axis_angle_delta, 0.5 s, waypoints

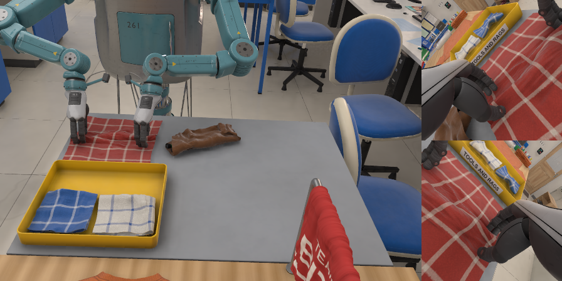R 516 -146 15, 1 0 -100, 100 8 1, 35, tips 15 19 124, 21 69 126, 4 69 125. L 519 41 15, 1 0 -100, -100 9 -1, 34, tips 15 -21 124, 21 -70 125, 4 -69 125. Base. Camera 1495 225 685, -83 2 -56, -1 100 5

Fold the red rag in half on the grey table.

right position: 0.7 0.0 -0.3; rotation: -0.19 -0.05 -0.98 0.3; gripper: 1.8; thumb: 0.0 0.7 0.0; index: 0.0 -1.1 0.0; middle: 0.0 -1.0 0.0
left position: 0.7 0.0 -0.2; rotation: 0.76 -0.08 0.64 0.1; gripper: 2.0; thumb: 0.0 -0.6 0.0; index: 0.0 0.8 0.0; middle: 0.0 0.8 0.0
base: 0.0 0.0 0.0
